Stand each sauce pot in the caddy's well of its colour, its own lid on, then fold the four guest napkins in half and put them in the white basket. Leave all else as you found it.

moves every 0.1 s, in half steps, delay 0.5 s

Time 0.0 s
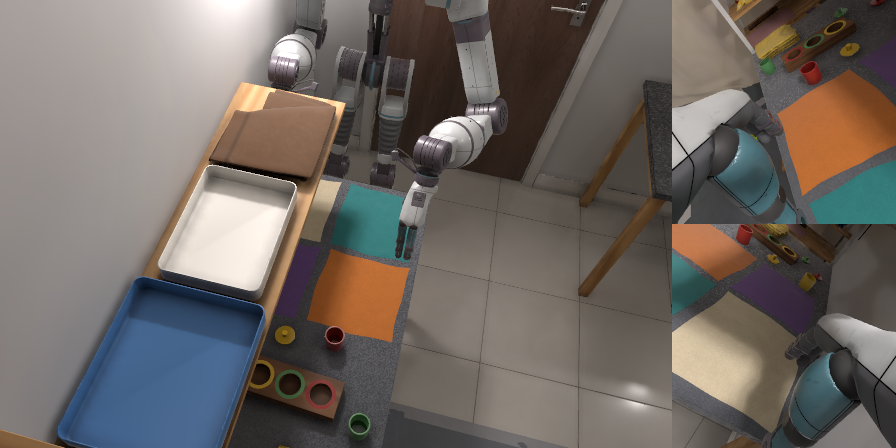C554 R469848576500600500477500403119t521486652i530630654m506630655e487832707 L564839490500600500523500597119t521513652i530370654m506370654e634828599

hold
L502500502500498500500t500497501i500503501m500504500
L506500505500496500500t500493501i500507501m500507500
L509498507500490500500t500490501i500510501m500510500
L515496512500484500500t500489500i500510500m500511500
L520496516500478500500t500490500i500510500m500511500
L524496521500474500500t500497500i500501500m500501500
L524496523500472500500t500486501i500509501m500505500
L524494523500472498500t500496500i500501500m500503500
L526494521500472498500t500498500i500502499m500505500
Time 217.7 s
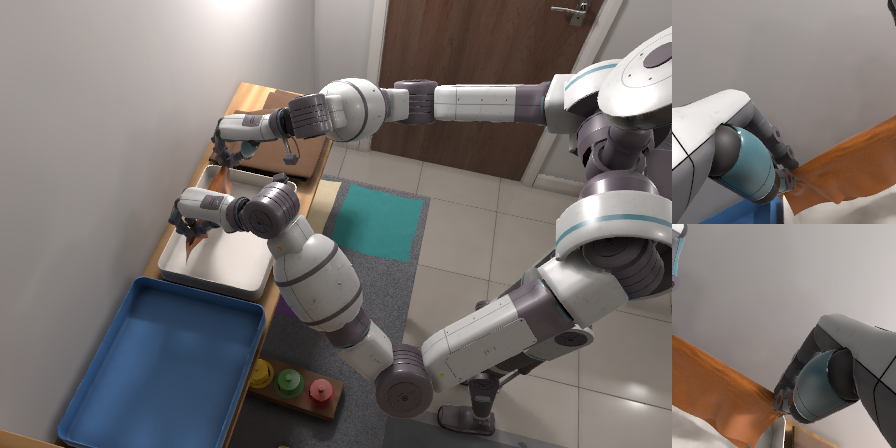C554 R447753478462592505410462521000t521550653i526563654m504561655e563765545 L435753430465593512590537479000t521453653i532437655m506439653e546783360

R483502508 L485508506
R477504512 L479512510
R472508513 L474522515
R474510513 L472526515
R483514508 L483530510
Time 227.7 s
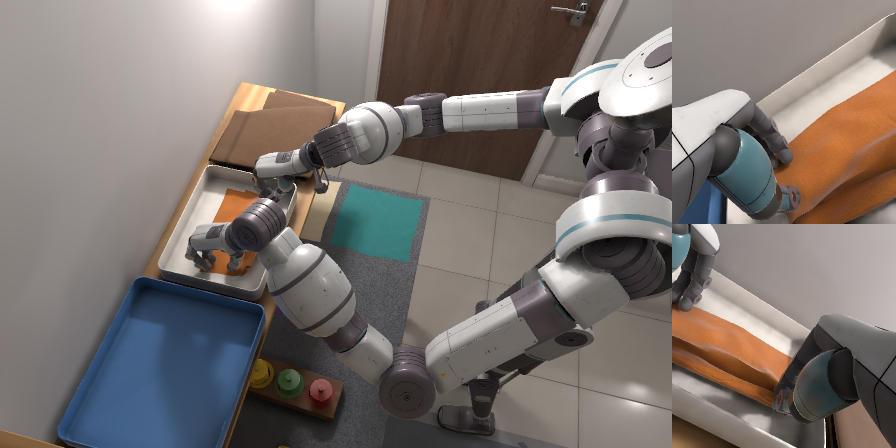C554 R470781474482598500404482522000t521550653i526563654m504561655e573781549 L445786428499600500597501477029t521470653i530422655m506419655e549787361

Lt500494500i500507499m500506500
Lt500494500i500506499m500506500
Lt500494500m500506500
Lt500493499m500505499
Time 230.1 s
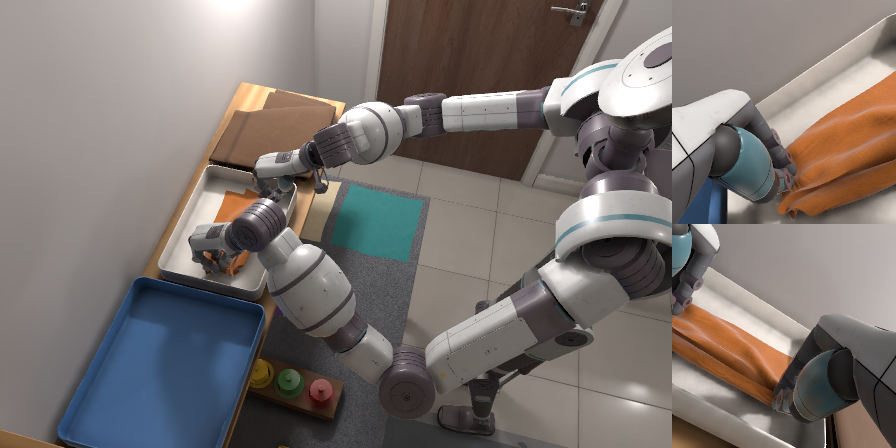C554 R470781474482598500404482522000t521550653i526563654m504561655e573781549 L445785428498600501597502477000t519451653i529442653m506440654e549787361

L498490502
hold
L500500500
hold
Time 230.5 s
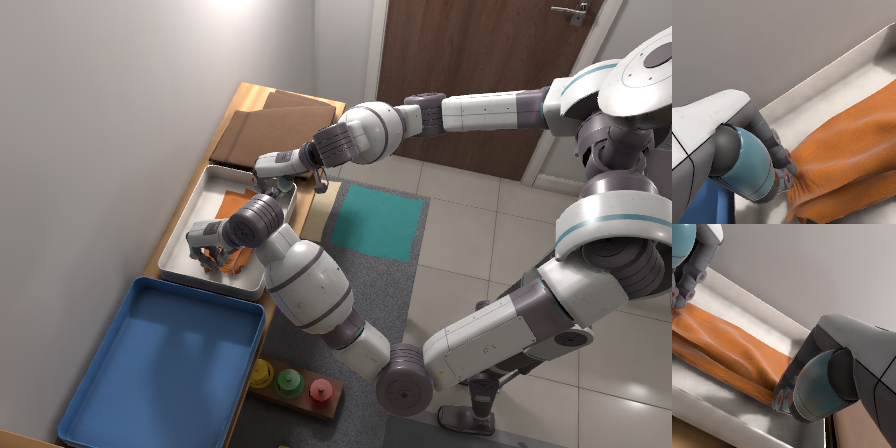C554 R470781474482598500404482522000t521550653i526563654m504561655e573781549 L444782428499600501597501477000t519451653i529442653m506440654e547786362

hold
Lt505477491i500514494m501506496
Lt503497498i501492502m500490500
Lt502518501i500475502m500473501
Lt502525501i500470501m500467502
Lt501525501i500472499m500477500
Lm500490499
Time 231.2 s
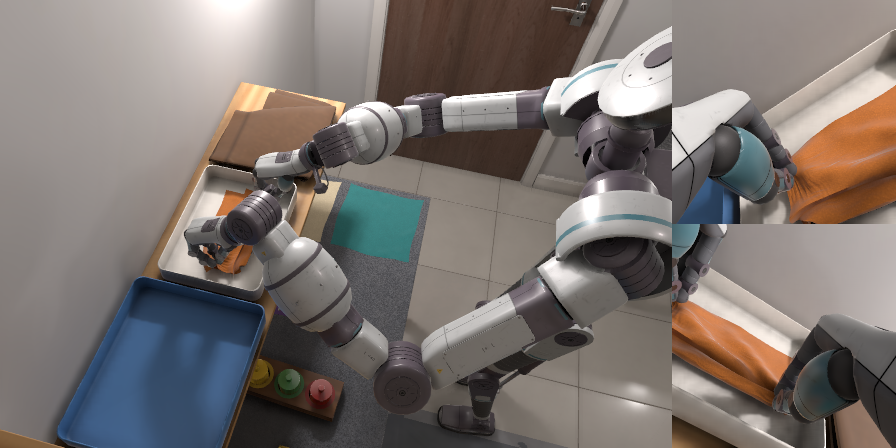C554 R470781474482598500404482522000t521550653i526563654m504561655e573781549 L443780428499600501597501477000t519451653i529442653m506440654e546784363

hold
Lm500499500
Li500499500
hold
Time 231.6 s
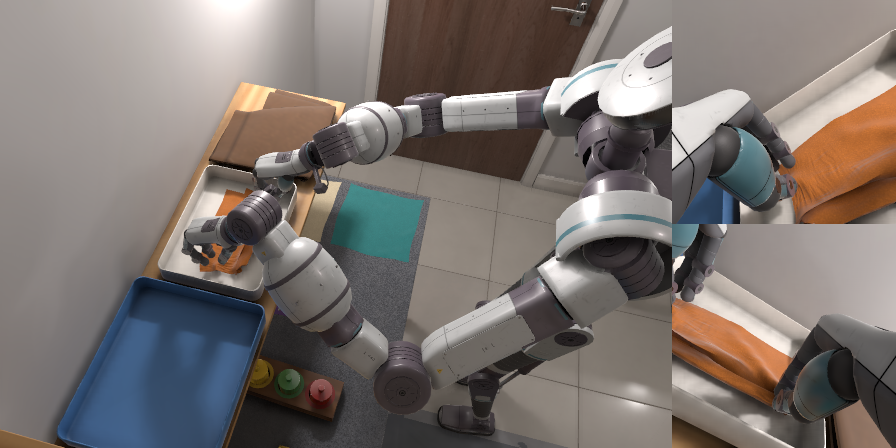C554 R470781474482598500404482522000t521550653i526563654m504561655e573781549 L443780429499600501597501477025t521464653i530422656m506416655e546784363

hold
hold
Lt500496500i500504500m500504500
L502502498i500503500m500501500
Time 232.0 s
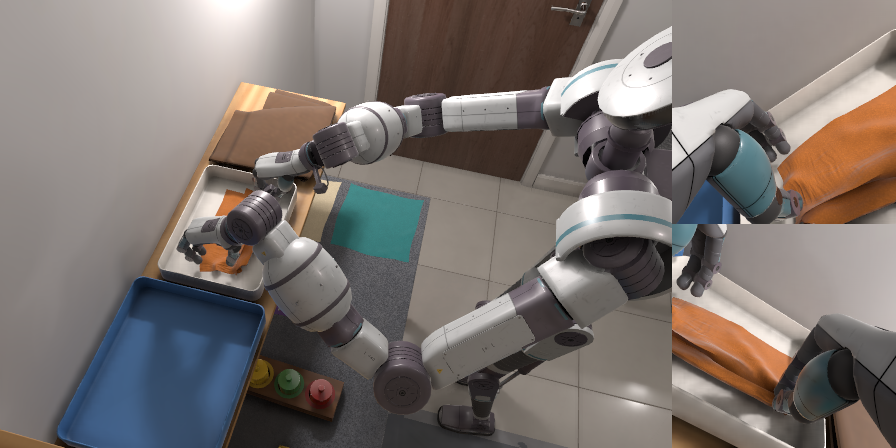C554 R470781474482598500404482522000t521550653i526563654m504561655e573781549 L443780429499600501597501477051t521478653i530407655m506406654e546784363

L504506498t501489499i500508499m500504499
L506510497t500499500i500501500m500501500
L506512497t500496500i500504500m500503500
L504512498t500504500i500498500m500500501
L502514498
L502516500t500503500m500499500
L500516500
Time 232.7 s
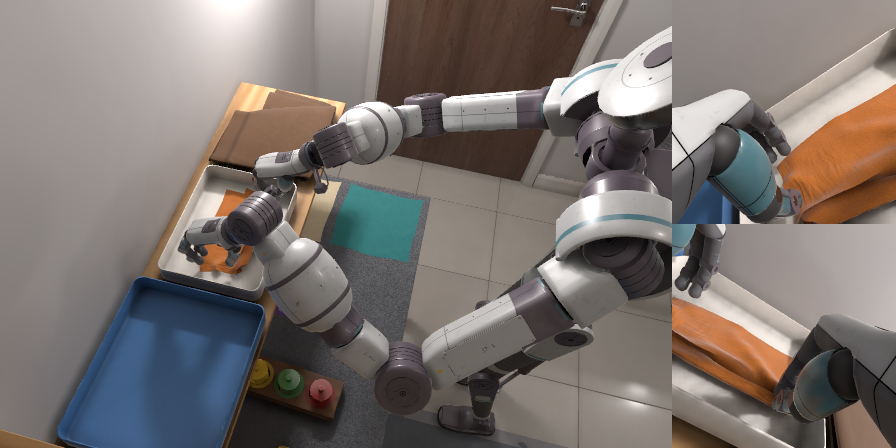C554 R470781474482598500404482522000t521550653i526563654m504561655e573781549 L444781428499600501597501477044t521473653i530410655m506408654e547785362

L500512500
L500508500
hold
L500506500t500500501
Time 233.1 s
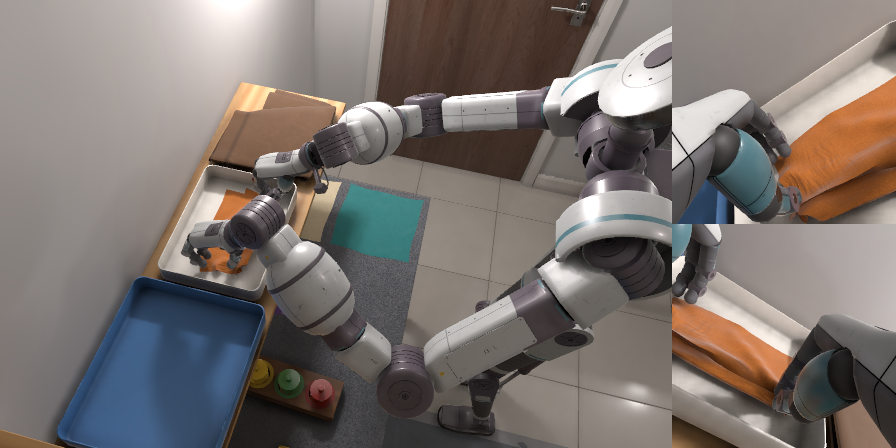C554 R470781474482598500404482522000t521550653i526563654m504561655e573781549 L445783428499600501597501477042t522473653i530411654m506410655e548786361

hold
hold
hold
Lt500501500
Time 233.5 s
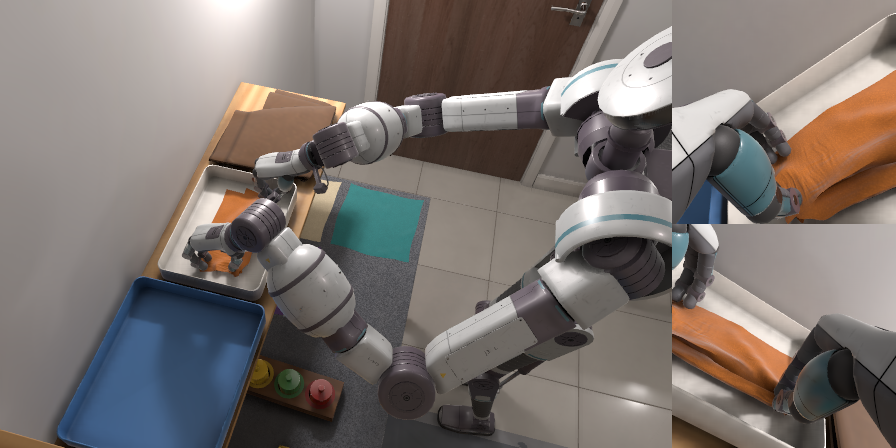C554 R470781474482598500404482522000t521550653i526563654m504561655e573781549 L445786428499600501597501477044t521474653i530410654m506410655e549787361

Lt500497500i500503500m500504500
Lt500495500i500504500m500505500
Li500504500m500505500
Lt500495500i500504500m500505500
Lt500495500i500504500m500505500
Lt500495500i500504500m500505500
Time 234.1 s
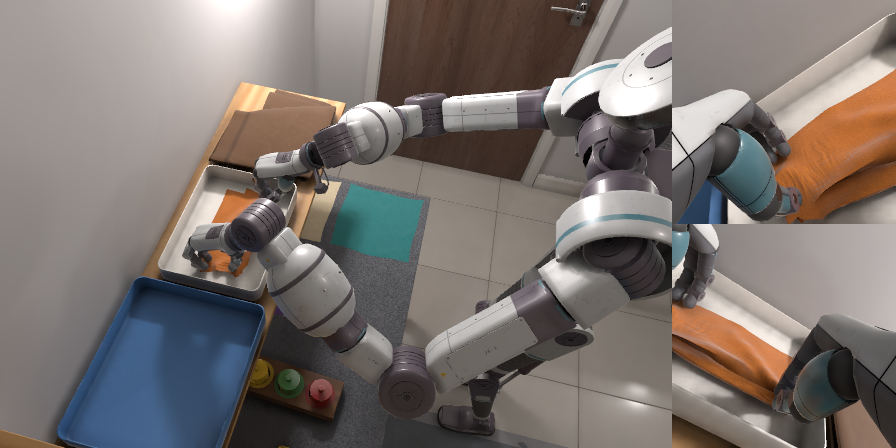C554 R470781474482598500404482522000t521550653i526563654m504561655e573781549 L445785428500600501597500477043t521473653i530410654m506410655e549787361

Lt500495500i500504500m500505500
Lt500495500i500504500m500505500
Lt500495500i500504500m500505500
Lt500495500i500504500m500505500
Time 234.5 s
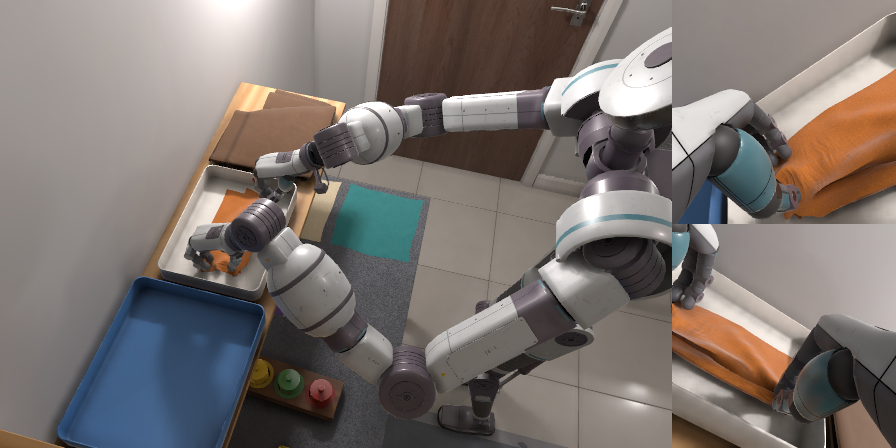C554 R471781474482598500404482522000t521550653i526563654m504561655e573781549 L445786428500600501597500477034t521470653i530415654m506415655e549787361

Lt500494500i500504500m500505500
Lt501494500i500504500m500505500
Lt501494500i500504500m500505500
L498506500t501494500i500505500m500505500
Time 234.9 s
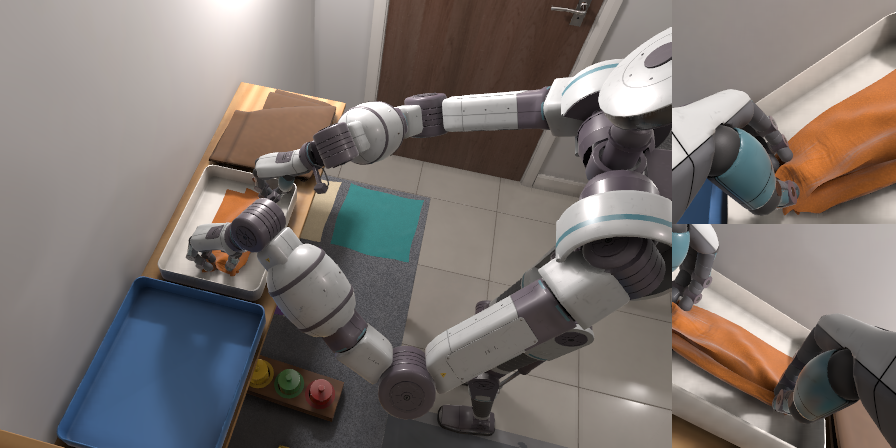C554 R471781474482598500404482522000t521550653i526563654m504561655e573781549 L445785428500600501597500477024t521465654i530420654m506422655e549787361

Lt500494500i500505500m500506500
Lt500493499i500505500m500506500
Lt500493499i500505500m500506500
Lt500493500i500506500m500505500
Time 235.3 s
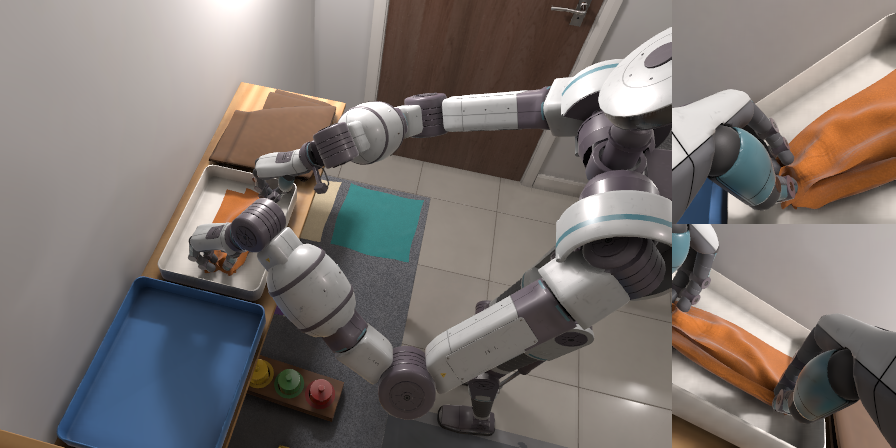C554 R470781474482598500404482522000t521550653i526563654m504561655e573781549 L445785428499600501597501477013t521459654i530425654m506428655e549787361

Lt500499499i500506499
Lt500496499i500505499m500502499
Lt502484495i499510496m500506497
Lt503472490i499516493m501509495
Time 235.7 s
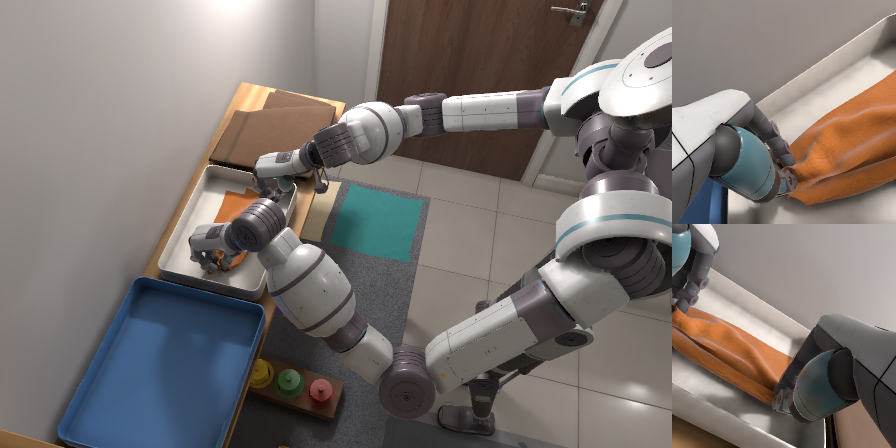C554 R470781474482598500404482522000t521550653i526563654m504561655e573781549 L445785428499600501597501477001t521454654i530430655m506435655e549787361

Lt504464485i498522490m501512493
hold
Li495520491m501511494
Li491517492
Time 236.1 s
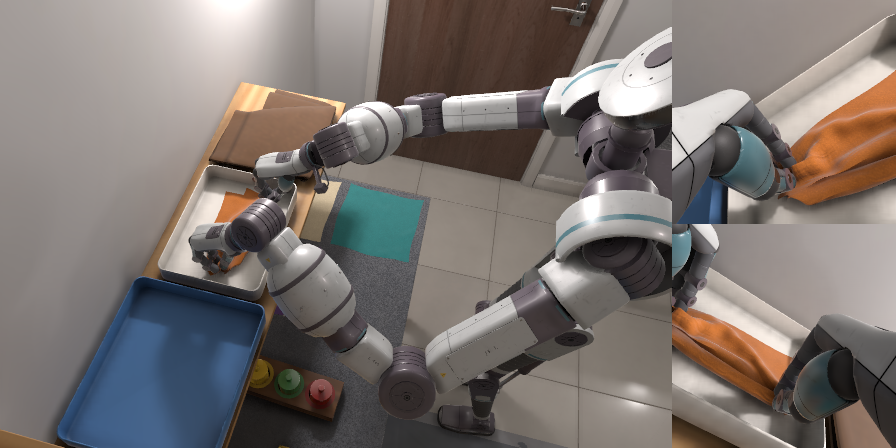C554 R470781474482598500404482522000t521550653i526563654m504561655e573781549 L445785428499600501597501477000t521453654i530433655m506438656e549787361

hold
Li499522490
Li494520491
Li493518492
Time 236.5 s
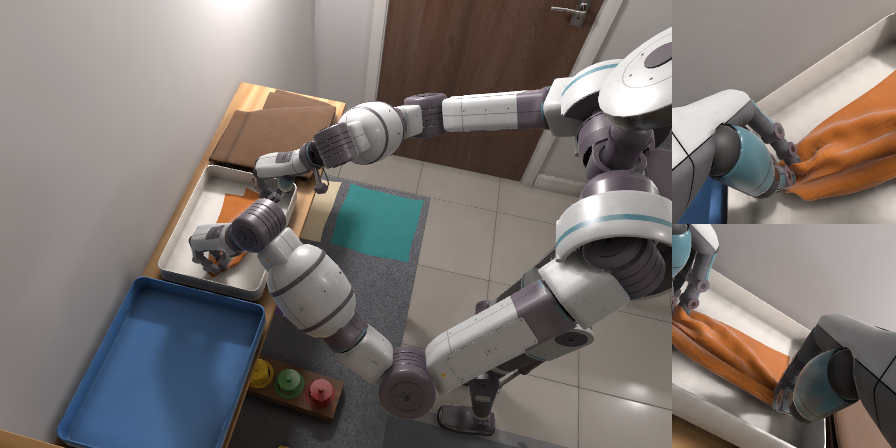C554 R470781474482598500404482522000t521550653i526563654m504561655e573781549 L445786428499600501597501477000t521450654i538436654m505439655e549787361

hold
hold
Li492517492
L500504500
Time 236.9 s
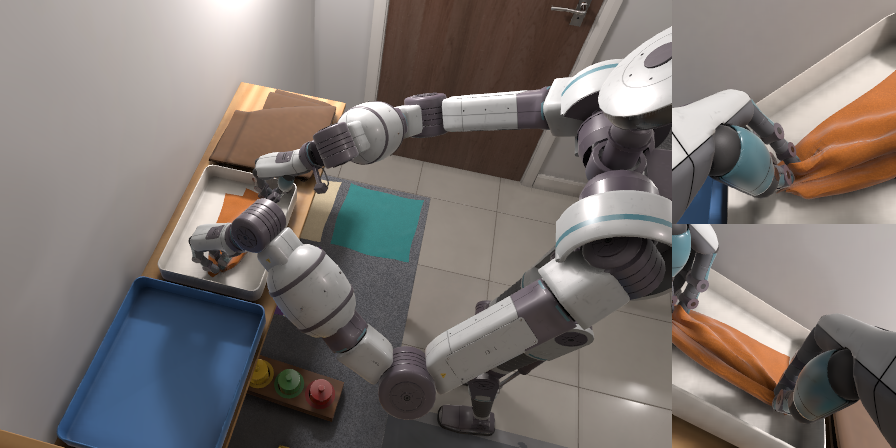C554 R470781474482598500404482522000t521550653i526563654m504561655e573781549 L445786428499600501597501477000t520449653i536436655m506438655e549787361

L500502500
L500496500i496520491
L500488500500500502500
L502480498
L504476498500500502500
L504476498500500502500
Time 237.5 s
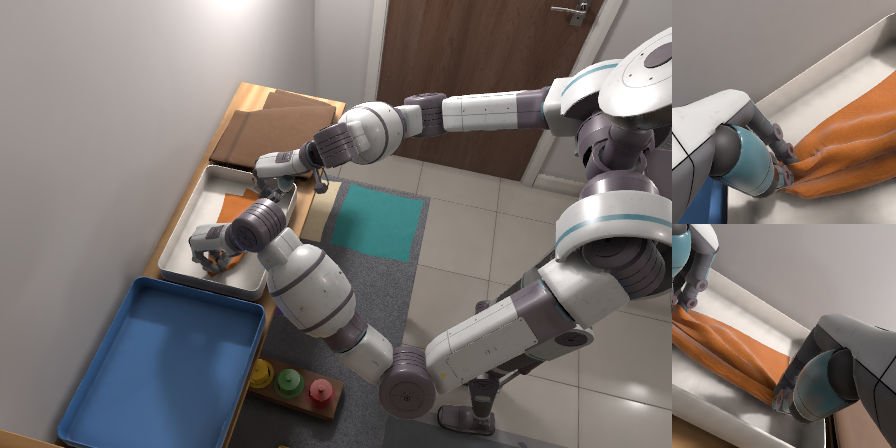C554 R470781474482598500404482522000t521550653i526563654m504561655e573781549 L445786428499600501597501477000t519449653i534435655m506438655e549787361

L502480500
L502484500
L500490500502500502500
L500494500
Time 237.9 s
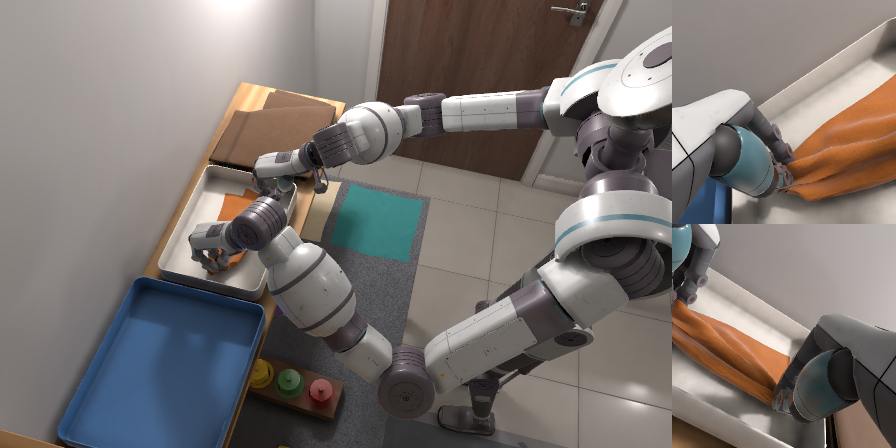C554 R470781474482598500404482522000t521550653i526563654m504561655e573781549 L445783428498600500597502477000t518448653i532435655m506437656e548787361

L500500498500500500500
L500500500
hold
hold
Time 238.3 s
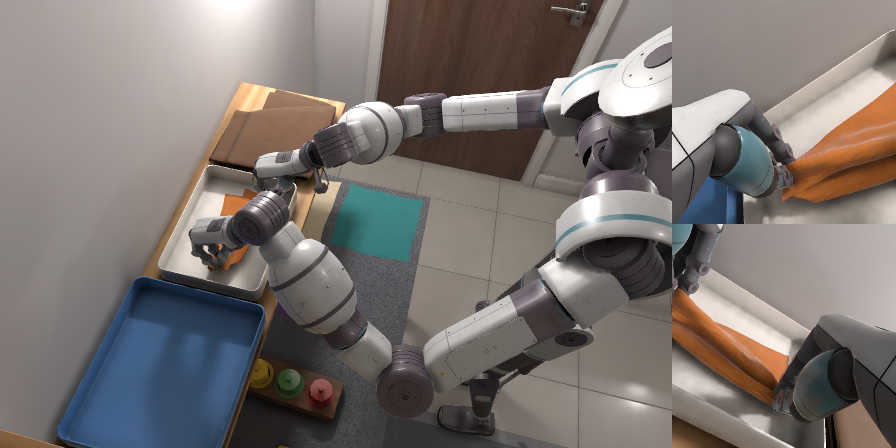C554 R470781474482598500404482522000t521550653i526563654m504561655e573781549 L446778428497600500597503477000t518448653i532435655m506437656e547785361

hold
L502496498
L506490499502500502500
R498500500 L508482499504500504500
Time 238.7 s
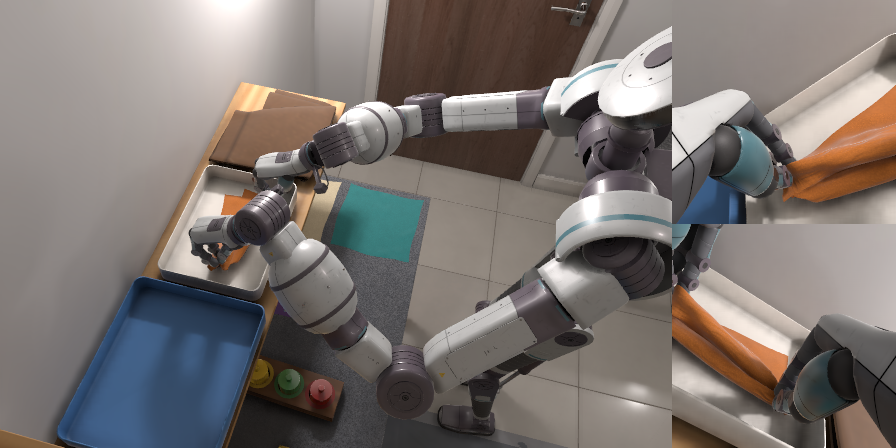C554 R470781474482598500404482522000t521550653i526563654m504561655e573781549 L446778428496600501597504477000t518448653i532435655m506437656e547785361

R498498500 L512476499503500506500
R496494500 L514466500505500509500
R496492502 L514462500505500509500
R494490501 L514460502505500509500
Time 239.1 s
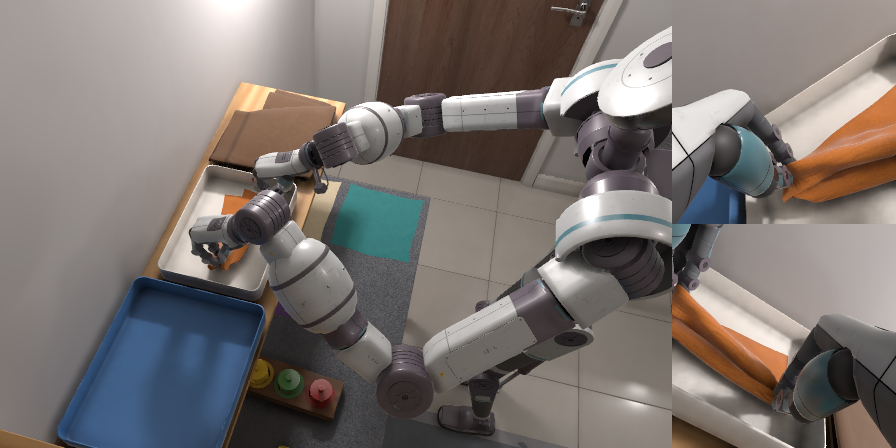C554 R470781474482598500404482522000t521550653i526563654m504561655e573781549 L446777428496600501597504477000t518448653i532435655m506437656e547785361

R492488501 L510460501505500509500
R490488501 L506460501503500508500
R490486501 L504458502503500508500
R488482503502500502500 L502458502503500508500
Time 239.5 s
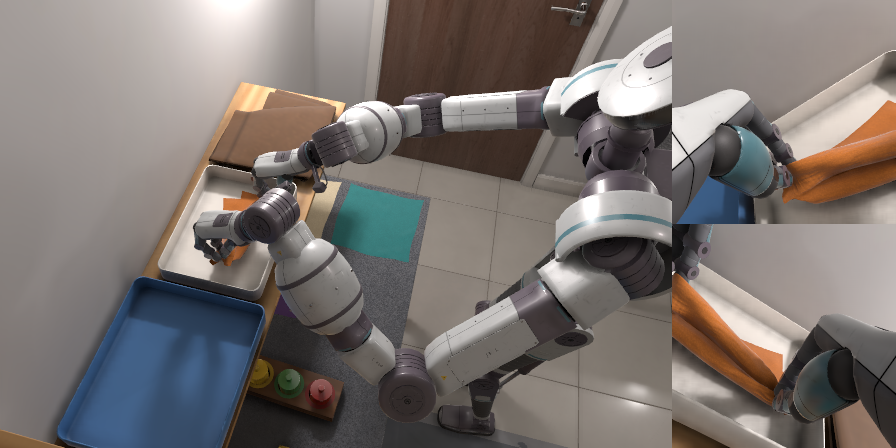C554 R470780474482598500404482522000t521550653i526563654m504561655e573780549 L448771428491599504597510477000t518448653i532435655m506437656e548785359

R485478504501500506500 L498458504503500508500
R483474504501500508500 L496458504501500508500
R481470504503500508500 L493458505501500508500
R479468504503500510500 L491458505501500508500
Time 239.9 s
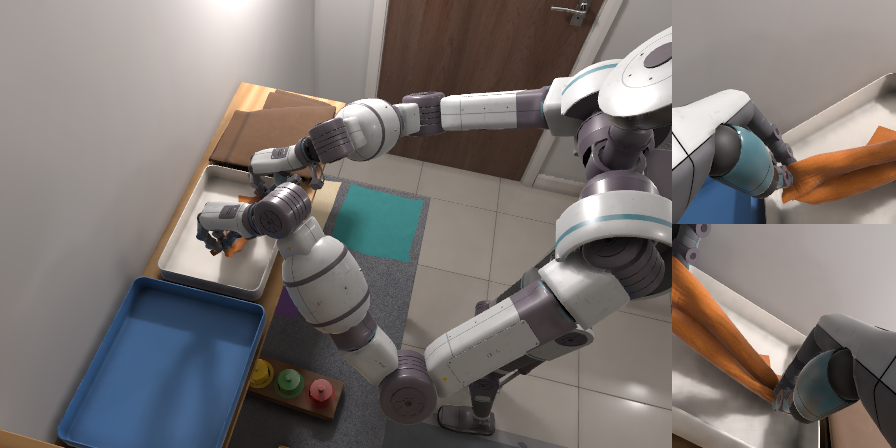C554 R468778475482598500404482522000t521550653i526563654m504561655e572779548 L450762428484598507596517478000t518448653i532435655m506437656e548785358

R477468504503500510500 L490460503503500508500
R477468504503502510500e490480503 L490462503503500508500
R477466504503500510500 L487462505503500510500
R477466504501500510500 L485462504501500510500
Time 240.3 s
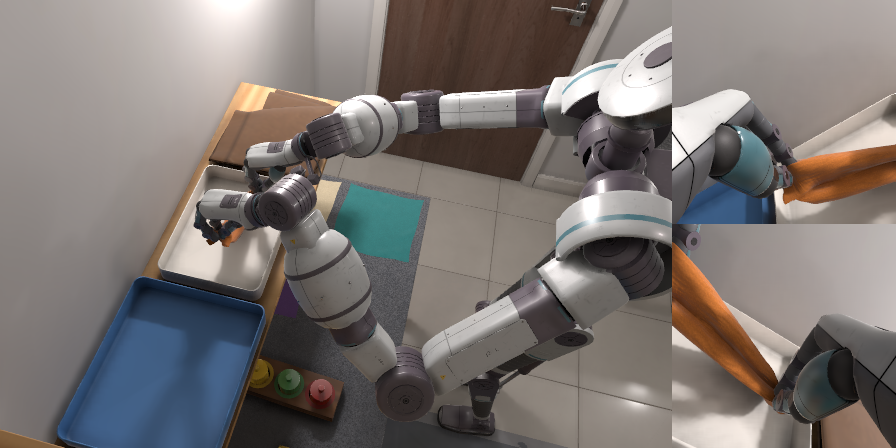C554 R464773475478597501405478522000t521550653i526563654m504561655e570776548 L449753429478597509595523478000t518448653i532435655m506437656e546782359

R475466505501500510500 L483462506501500510500
R475466505503500510500 L481464506503500510500
R475468505503500510500 L479468506503500508500
R477472504501500508500 L479474504501500508500
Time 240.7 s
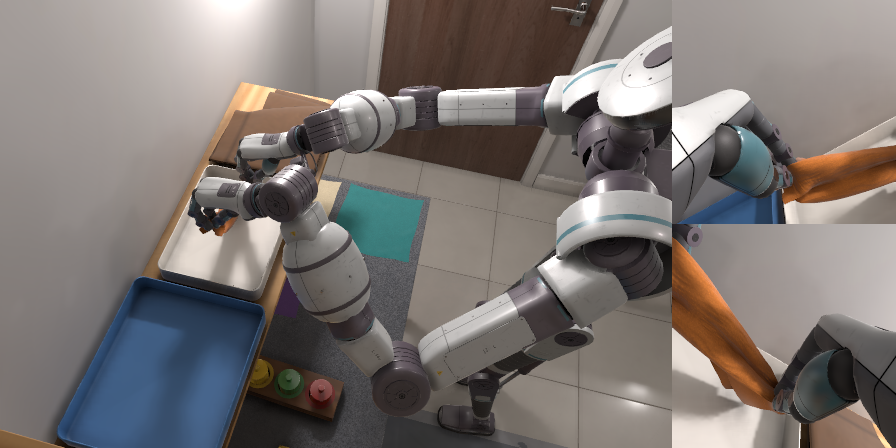C554 R459765476470595504407470522000t521550653i526563654m504561655e568773548 L447744430472596510593529479000t518448653i532435655m506437656e544779360

R482476502501500508500 L479478504501500508500
R488482501 L485486504501500506500
R492490501 L492490503
R496494502500500502500 L498494502502500502500
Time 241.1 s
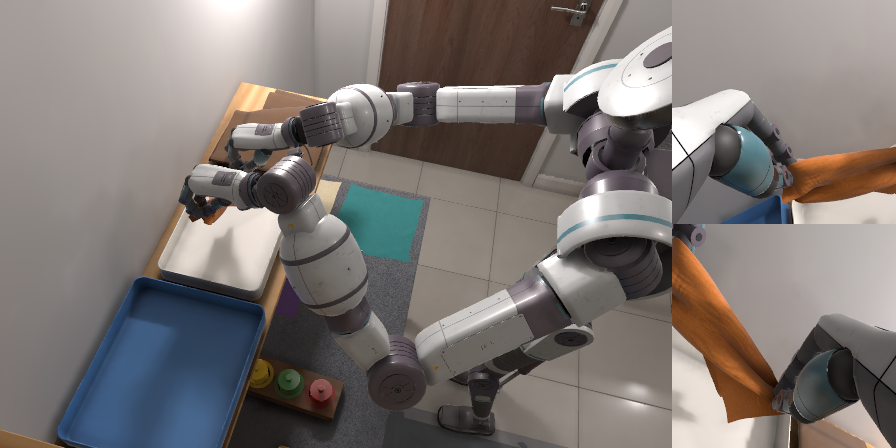C554 R454758477464593505409464521000t521550653i526563654m504561655e566769547 L443736431465593512591536479000t518448653i531435655m506437656e541776362

L500498500
hold
hold
hold
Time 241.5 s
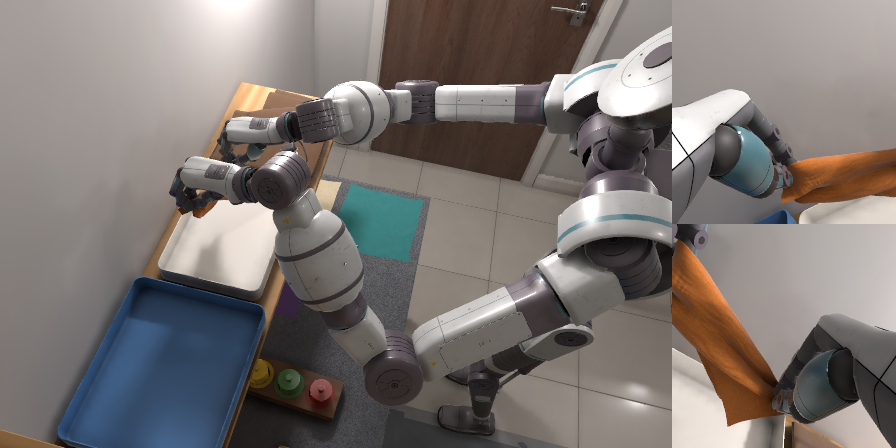C554 R450753478460591506411460521000t521550653i526563654m504561655e564767546 L439732432462591512589540479000t518448653i531435655m506437656e540774364

hold
hold
hold
hold
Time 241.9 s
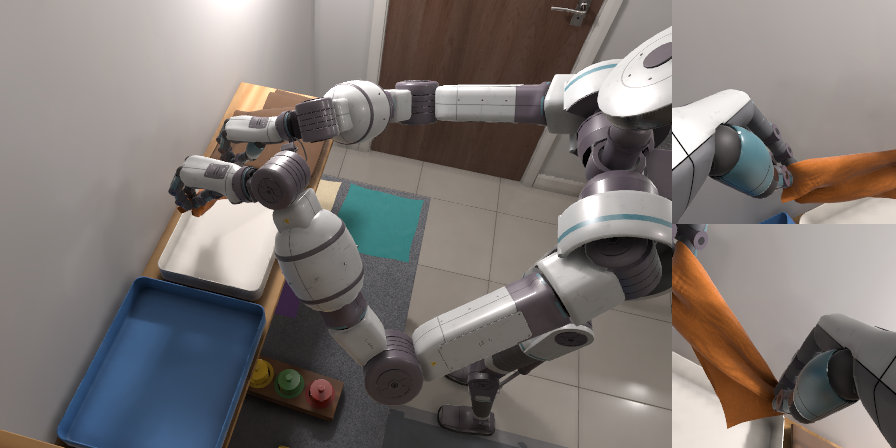C554 R450753478459591506411459521000t521550653i526563654m504561655e564767546 L439731432461591513589541480000t518448653i531435655m506437656e540774364

hold
R498500500 L500504498
L502510498498500498500
R494502501 L504520496498500496500
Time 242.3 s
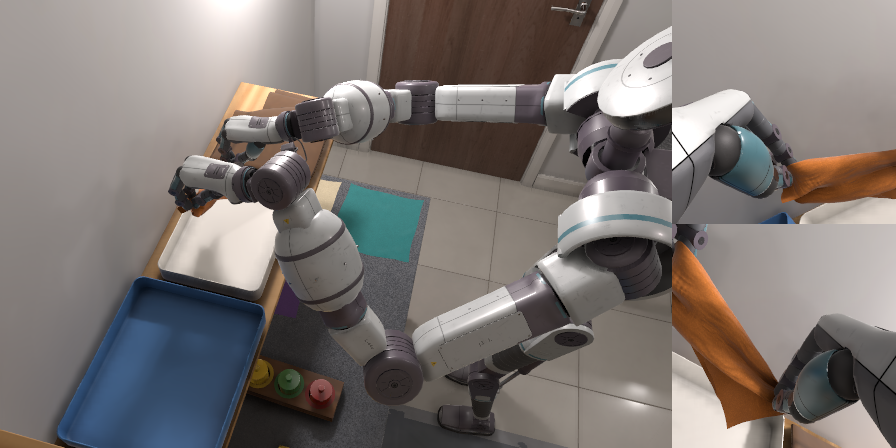C554 R450753478459591506411459521000t521550653i526563654m504561655e564766546 L439731432461591513589541480000t518448653i531435655m506437656e540774364

R492502503500500498500 L505528494499500494500
R490502503 L507538495499500492500
R490502503500500498500 L509542495497500490500
R490504503 L511542493497500490500e512510485
R492504503498500498500 L513540493499500492500
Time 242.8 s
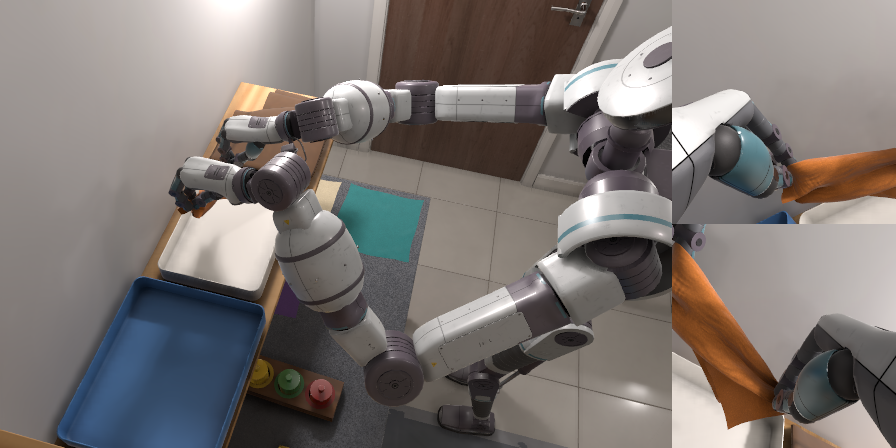C554 R449753478459591506411459521000t521550653i526563654m504561655e564766546 L439732432461591512589540480000t518448653i531435655m506437656e540774363

R492504503498500498500 L515540496499500492500
R492506503500500498500 L514544498497500492500
R492506503500500498500 L514542498497500492500
R492504501 L516542498499500490500
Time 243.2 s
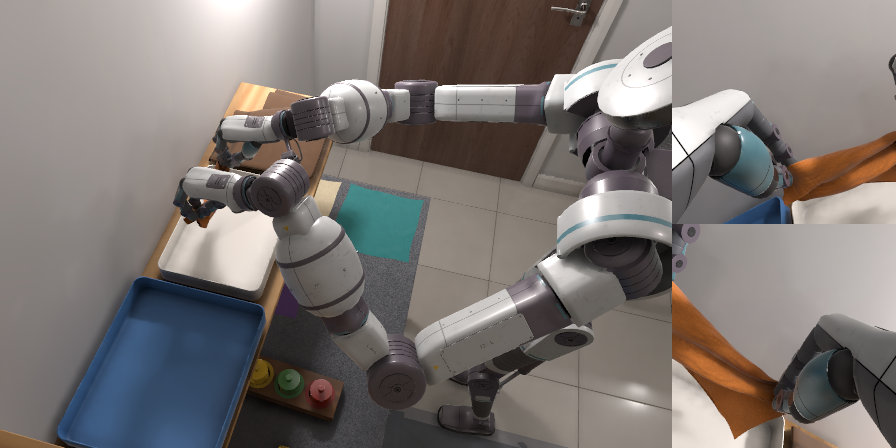C554 R447753478460592506411460521000t521550653i526563654m504561655e564766546 L441740431467594511591535479000t518448653i531435655m506437656e542777362

R492506499498500498500 L516540498499500490500
R494506499 L518538500497500492500
R494506499500500498500 L520540500497500492500
R494508499500500498500e496494500 L520540502499500492500
